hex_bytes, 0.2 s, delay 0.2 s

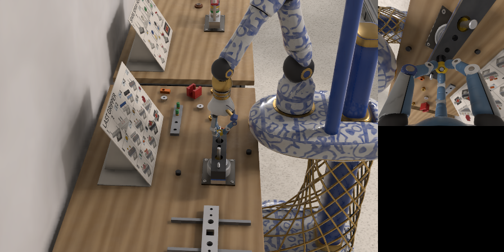R 91 1135 1491, -1 100 0, -100 -1 7, 18, tips 0 -15 146, 16 8 146, -15 10 146. Base. Camera 2142, -1 60 80, 100 2 0

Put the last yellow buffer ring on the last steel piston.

7FE7F683D800800800FA7800800800800800800800800800800800800
